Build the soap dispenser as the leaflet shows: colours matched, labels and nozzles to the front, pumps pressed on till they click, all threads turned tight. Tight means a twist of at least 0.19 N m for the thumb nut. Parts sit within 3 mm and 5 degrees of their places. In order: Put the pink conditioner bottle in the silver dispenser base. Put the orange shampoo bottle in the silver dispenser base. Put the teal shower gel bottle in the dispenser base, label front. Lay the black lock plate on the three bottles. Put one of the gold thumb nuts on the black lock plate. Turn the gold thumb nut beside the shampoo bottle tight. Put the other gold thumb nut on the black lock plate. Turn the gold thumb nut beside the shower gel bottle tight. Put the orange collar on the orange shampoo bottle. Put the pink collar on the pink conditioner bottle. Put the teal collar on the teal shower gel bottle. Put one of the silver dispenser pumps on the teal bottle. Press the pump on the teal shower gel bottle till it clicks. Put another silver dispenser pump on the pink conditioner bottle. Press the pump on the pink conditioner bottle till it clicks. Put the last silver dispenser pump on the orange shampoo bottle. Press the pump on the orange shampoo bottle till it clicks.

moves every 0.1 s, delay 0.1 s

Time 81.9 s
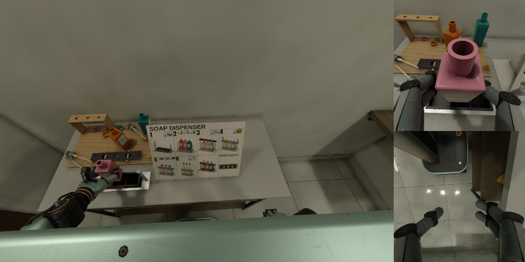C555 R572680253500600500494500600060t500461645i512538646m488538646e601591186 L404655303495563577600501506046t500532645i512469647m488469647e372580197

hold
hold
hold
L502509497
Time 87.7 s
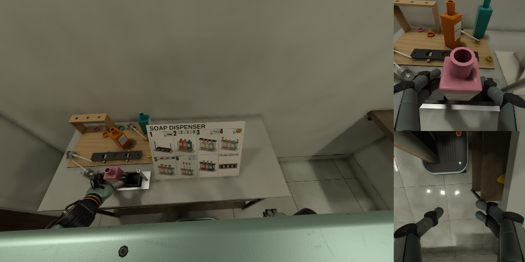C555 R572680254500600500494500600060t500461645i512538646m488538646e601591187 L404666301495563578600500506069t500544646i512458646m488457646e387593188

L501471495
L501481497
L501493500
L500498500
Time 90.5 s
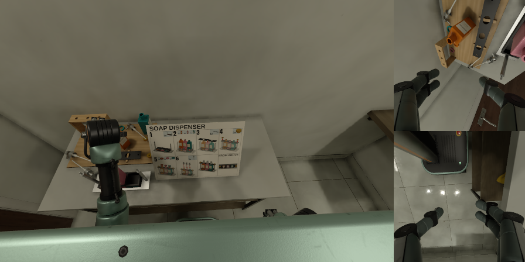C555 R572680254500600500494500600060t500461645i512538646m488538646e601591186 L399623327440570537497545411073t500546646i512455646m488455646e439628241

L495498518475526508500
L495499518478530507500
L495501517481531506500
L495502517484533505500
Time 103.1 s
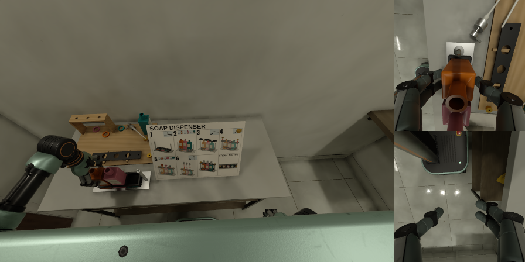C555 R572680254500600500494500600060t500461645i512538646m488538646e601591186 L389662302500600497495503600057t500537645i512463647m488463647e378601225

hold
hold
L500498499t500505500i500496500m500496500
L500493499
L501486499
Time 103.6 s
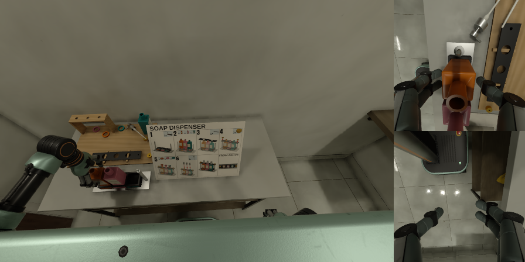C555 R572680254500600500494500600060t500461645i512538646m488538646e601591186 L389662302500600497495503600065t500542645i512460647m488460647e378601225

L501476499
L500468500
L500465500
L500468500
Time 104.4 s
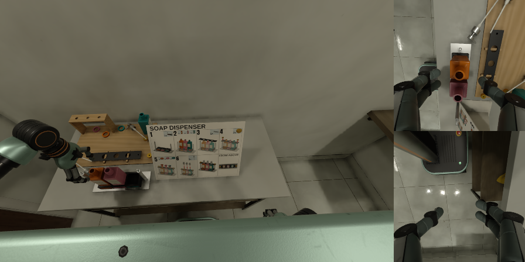C555 R572680254500600500494500600060t500461645i512538646m488538646e601591186 L389643302500600497495503600070t500544645i512457647m488457647e365581228

hold
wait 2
L503499507502496500500t500493500i500507500m500507500
L507498516504491499500t500488500i500512500m500512500
L514497529506483499500t500488500i500512500m500512500
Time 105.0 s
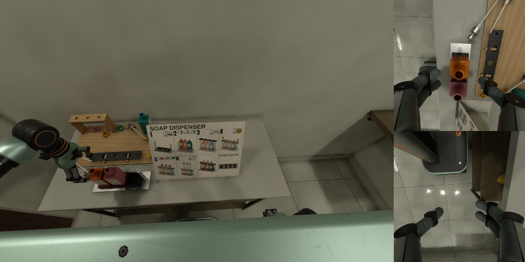C555 R572680254500600500494500600060t500461645i512538646m488538646e601591186 L389643303500600498493502600068t500543645i512458647m488458647e365582228

L519497539508476500500t500496500i500503500m500503500
L524497548510471500500t500498500i500502500m500502500
L526496552511469500500t500496499i500504499m500504499
L527496553510468500500t500486497i500511498m500511498
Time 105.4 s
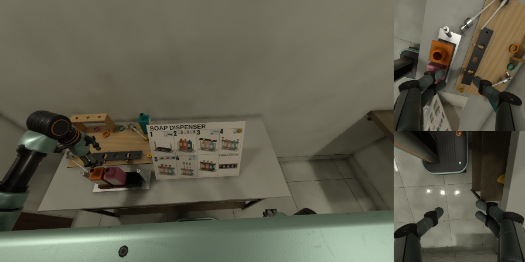C555 R572680254500600500494500600060t500461645i512538646m488538646e601591186 L396642318500600509463492592049t500534645i512467647m488467647e381605238

L527496554509467500500t500499500i500501500m500501500
L526496554505467499500t500491499i500507499m500507499
L525496554500468497500t500505502i500497501m500497501
L525496555496468496500
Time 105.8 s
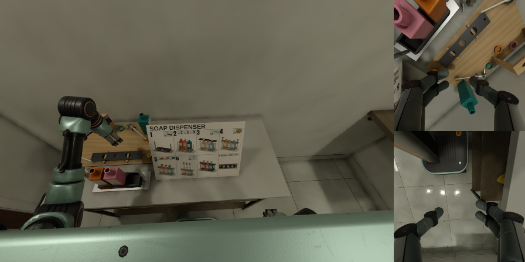C555 R572680254500600500494500600060t500461645i512538646m488538646e601591186 L406641340495598519426484565037t500527644i512473646m488473646e407618258

L525496555494468495500
L523495551494470495500
L520495546494473495500
L518499540495475496500
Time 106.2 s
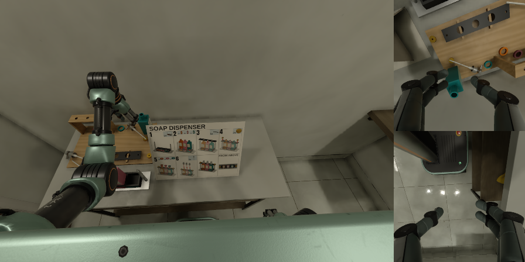C555 R572680253500600500494500600060t500461645i512538646m488538646e601591186 L416640362496600509404494528041t500530646i512471646m488472646e425609282

L515506534496479497500
L511512526497484497500
L505513513499492498500
L500511503
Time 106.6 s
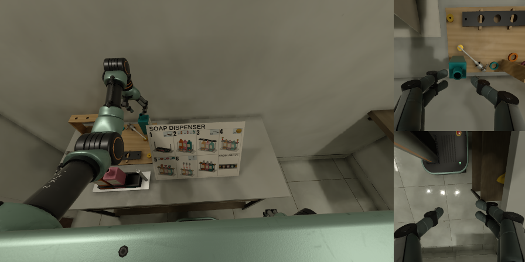C555 R572680253500600500494500600060t500461645i512538646m488538646e601591186 L423642376499600500400499499041t500530646i512471647m488471646e430593298

hold
L499501498
hold
hold
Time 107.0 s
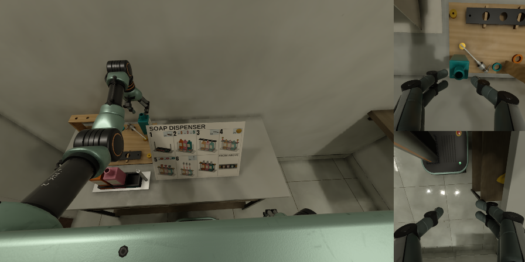C555 R572680253500600500494500600060t500461645i512538646m488538646e601591186 L423645378500600500400500496041t500530646i512471647m488471646e430592298

hold
hold
L499499498
hold
L498499497
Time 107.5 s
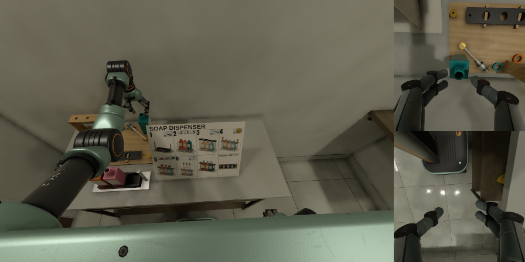C555 R572680253500600500494500600060t500461645i512538646m488538646e601591186 L423645377500600500400500496041t500530646i512471647m488471646e430592298

L499499498
hold
hold
L499501499
L499505499
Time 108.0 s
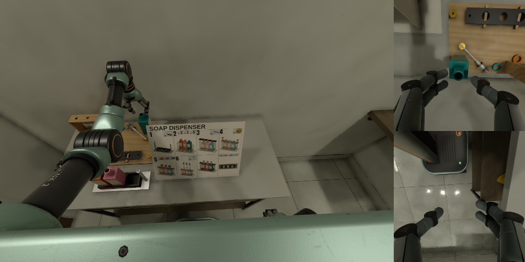C555 R572680253500600500494500600060t500461645i512538646m488538646e601591186 L423645377500600500400500496041t500530646i512471647m488471646e430593298

L498511500499500500500
L498515500
L498515500
L499514499
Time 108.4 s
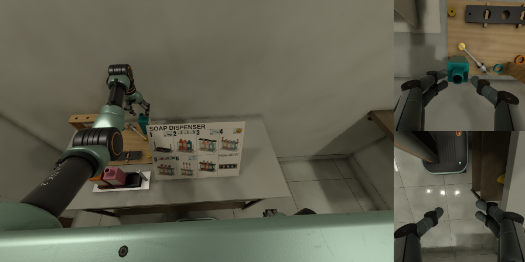C555 R572680253500600500494500600060t500461645i512538646m488538646e601591186 L422650378500600499400500496041t500530646i512471647m488471646e430591299

L500510499
L500506498
L500502499
hold
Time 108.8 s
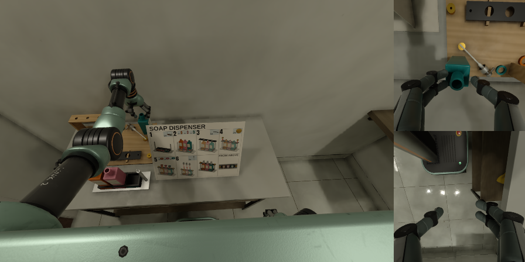C555 R572680253500600500494500600060t500461645i512538646m488538646e601591186 L422654378500600499400500496041t500530646i512471647m488471646e430591299

hold
Lt500495500i500504500m500504500
Li500505500m500505500
Lt500494500
Lt500494500i500505500m500505500
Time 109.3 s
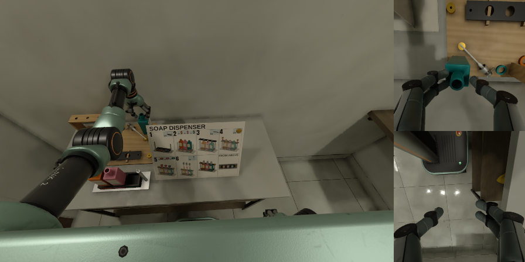C555 R572680253500600500494500600060t500461645i512538646m488538646e601591186 L422654378500600499400500496036t500527646i512474646m488474646e430591299

Lt500495500i500505500m500504500
Lt500495500i500505500m500505500
Lt500495500i500505500m500504500
Lt500495500i500505500m500505500
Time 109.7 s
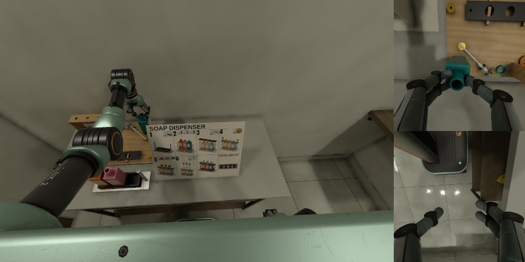C555 R572680253500600500494500600060t500461645i512538646m488538646e601591186 L422654378500600499400500496024t500521646i512479646m488479646e430591299

Lt500495500i500505500m500505500
Lt500499500i500505500m500499500
Lt500498499i500501500m500501500
Lt500490496i500506498m500508498
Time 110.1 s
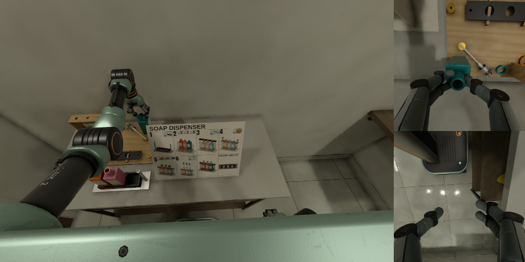C555 R572680253500600500494500600060t500461645i512538646m488538646e601591186 L422654378500600499400500496018t500517646i512483647m488481647e430591299

Lt500481492i500512495m500515495
hold
Li500512495m500514495
hold
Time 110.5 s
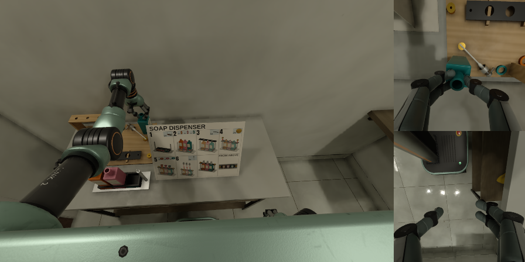C555 R572680253500600500494500600060t500461645i512538646m488538646e601591186 L422654378500600499400500496015t500515645i512485646m488482647e430591299

hold
R500497499 L500497498m500515495
R500492499e500493500 L500492498e500493500
R500484499e498485500 L500484499e500483500
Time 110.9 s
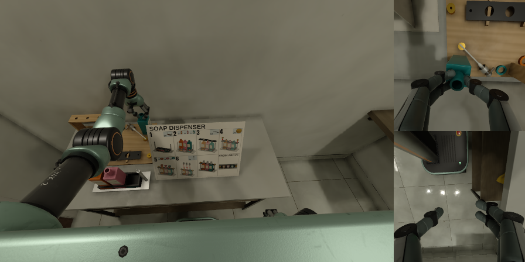C555 R572680253500600500494500600060t500461645i512538646m488538646e601590186 L422654377500600499400500496014t500515645i512485646m488482647e430591299

R500477499e499478500 L500475500e500476501
R500472499e506474502 L500470499e500477500
R500474499e505476502 L500473498e500478500
R500475499e502477501 L500475498e500478500
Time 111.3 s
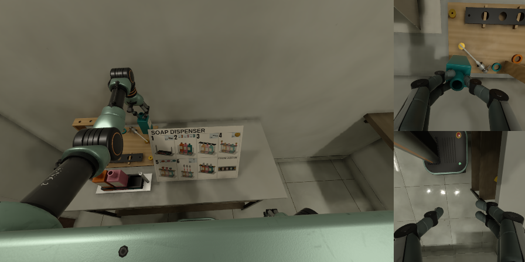C555 R572678253500600500494500600060t500461645i512538646m488538646e602591186 L422652378500600500400500496014t500515645i512485646m488482647e430592299

R500477499e500478500 L499477499e500477500
R499478499e499480500 L499478499e500477501
R499479499e499480500 L499478499e500478501
R500478499e499480500 L500478499e500478500
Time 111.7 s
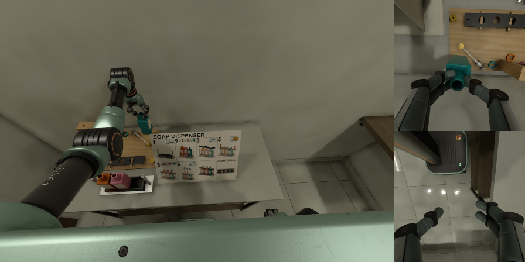C555 R572678253500600500495500600060t500461645i512538646m488538646e603590186 L422653377500600499400500496014t500515645i512485646m488482647e430593298

R500481499e497481499 L500480499e500478500
R500485499e492484498 L500484498e500478501
Re493492498 Le500486501
hold
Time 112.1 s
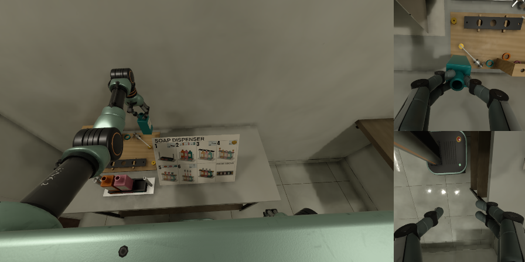C555 R572680253500600500494500600060t500461645i512538646m488538646e602591186 L422654378500600500400500496014t500515645i512485646m488482647e430592298

hold
hold
hold
L500496495501495500500
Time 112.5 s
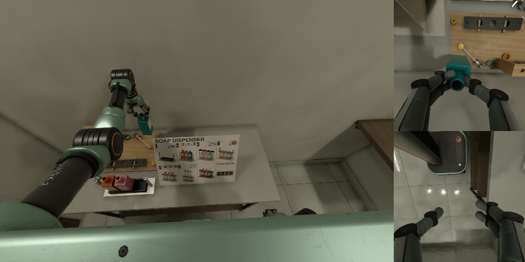C555 R572680253500600500494500600060t500461645i512538646m488538646e601591186 L422654377500600499400500496014t500515645i512485646m488482647e430591298

L499493489501489500500
L499490480502479500500
L499486474503471499500
L499484469504465499500i500512496m500516494
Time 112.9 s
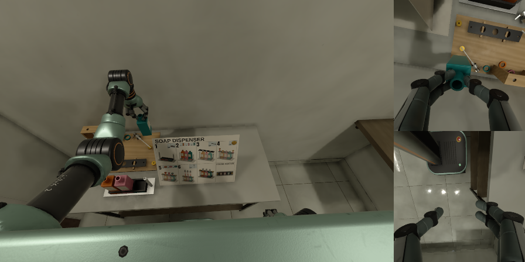C555 R572680253500600500494500600060t500461645i512538646m488538646e601591186 L422651372500600502403500476014t500515645i512485646m488482647e430598294

L498483468505463498500t500481492i500514495m500518493
R500499499 L499483467507462497500t500479490i500516494m500519492
L499483468509463496500t500478489i500517493m500520491
L499484468511464495500
